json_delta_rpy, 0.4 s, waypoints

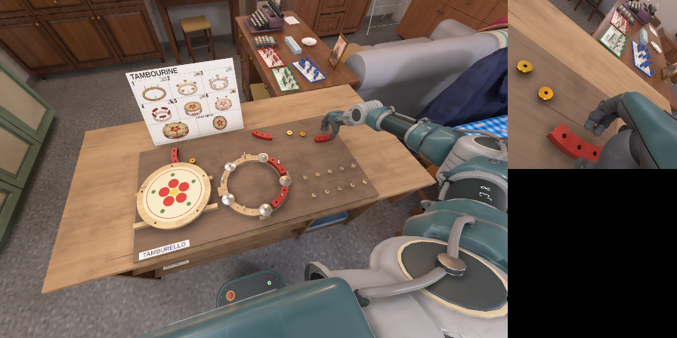R 591 -489 67, 0 0 -100, 100 -4 0, 36, tips 15 21 124, 24 72 125, 6 72 126, -10 40 66, -22 39 59. Base. Camera 120 -25 680, 52 -14 -84, -27 -96 0

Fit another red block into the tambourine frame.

{"arm": {"position": {"x": 1.1, "y": -1.1, "z": -35.3}, "grip": 0.38, "thumb": {"thumb_x": 0.2, "thumb_y": 0.1, "thumb_z": 0.0}, "index": {"index_x": 0.0, "index_y": 0.1, "index_z": 0.0}, "middle": {"middle_x": 0.0, "middle_y": 0.1, "middle_z": 0.0}, "ring": {"ring_x": 0.0, "ring_y": -0.3, "ring_z": -0.7}, "little": {"little_x": 0.2, "little_y": -0.1, "little_z": 0.0}}, "base": {"forward": 0.0, "left": -0.1, "turn_left": 0.0}}
